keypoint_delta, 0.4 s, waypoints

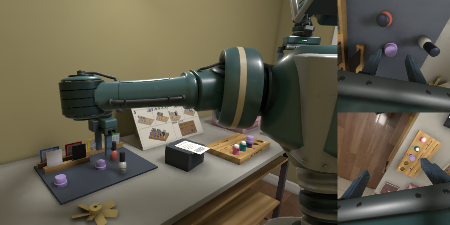R 464 35 855, 0 100 0, -100 0 9, 110. L -214 334 761, 0 100 1, 71 0 -70, 51. Base. Camera 414, 1 24 97, 100 -5 0

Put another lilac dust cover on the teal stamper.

R500500500 L489518496499500501499500501 B500500500
